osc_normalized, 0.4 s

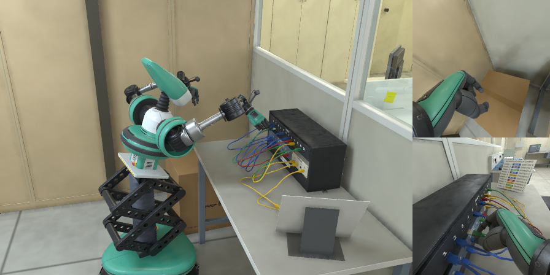R 659 -201 952, 62 -19 -76, -24 -97 5, 0, tips 17 36 124, 17 59 125, 7 45 63, -10 43 56, -22 42 51. L 490 345 962, 14 -17 -98, -76 -65 0, 14, tips 15 -27 124, 15 -68 126, 6 -43 74, -10 -40 66, -21 -39 59. Base. Camera -604 -1747 1776, 45 80 -41, 87 -49 0

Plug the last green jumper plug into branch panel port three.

[0.025, -0.011, 0.008, 0.034, 0.040, -0.028, 1.00, 0.000, 0.000, 0.000, 0.000, 0.000, 0.000, 0.000, 0.000, 0.000, 0.000, 0.000, 0.000, 0.000, 0.000, 0.000, 0.000, 0.000, 0.000, 0.000, 0.000, 0.000, 0.71, 0.000, 0.000, 0.000, 0.000, 0.000, 0.000, 0.000, 0.000, 0.000, 0.000, 0.000, 0.000, 0.000, 0.000, 0.000, 0.000, 0.000, 0.000]
